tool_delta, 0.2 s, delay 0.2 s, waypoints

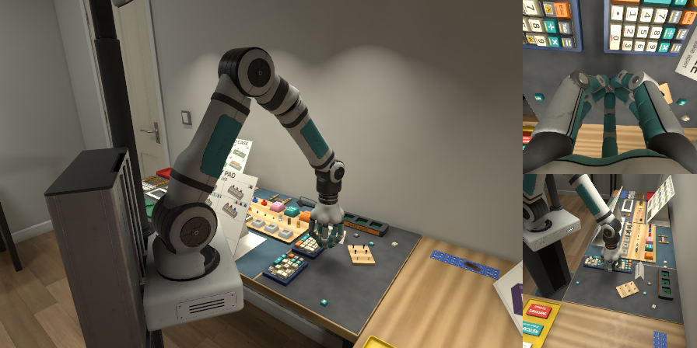R 199 565 894, 0 100 1, 100 0 2, 14, tips 0 -15 146, 15 -5 146, 9 12 146, -9 12 146, -14 -4 146. Base. Camera 644, -1 34 94, 100 2 0

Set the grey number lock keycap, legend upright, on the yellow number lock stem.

R491401506501499565499t500500500i498501499m500500500r500500500l501500500 B500500500
